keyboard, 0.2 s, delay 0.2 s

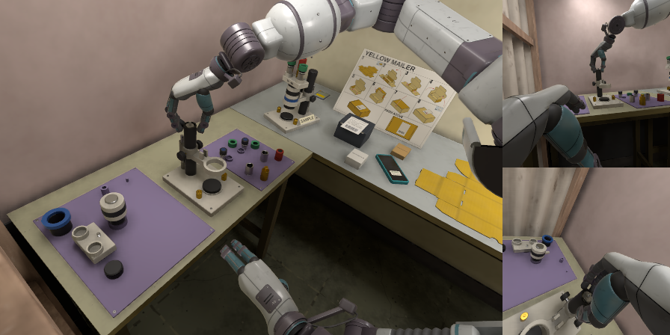R -112 445 664, -1 100 1, -100 -1 8, 35, tips 21 30 153, 34 86 154, 9 85 155. L 87 605 341, -5 73 68, 78 46 -43, 119, tips 21 14 152, 30 -130 154, 6 -130 154. Base. Camera 636, 8 65 75, 99 -13 0

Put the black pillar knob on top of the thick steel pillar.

R> r15 z11
